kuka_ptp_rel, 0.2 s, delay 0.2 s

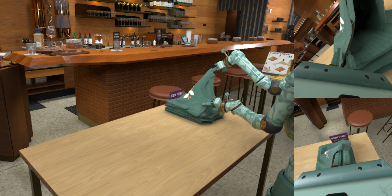R joints 47 -9 -10 87 15 -90 36, 683 -130 300, 82 0 -57, 1 -100 1, 2. L joints 19 -6 -31 76 -52 -41 25, 601 43 109, 98 1 -22, -17 -59 -79, 18. Torso joints 387. Base. Camera -169 1308 597, 69 -66 -30, -69 -72 3

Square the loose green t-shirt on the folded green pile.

R: GRIP(0.0)
L: PTP_REL {A1 -0.12, A2 0.04, A3 0.00, A4 0.28, A5 0.24, A6 -0.06, A7 -0.26}
L: GRIP(7.8)
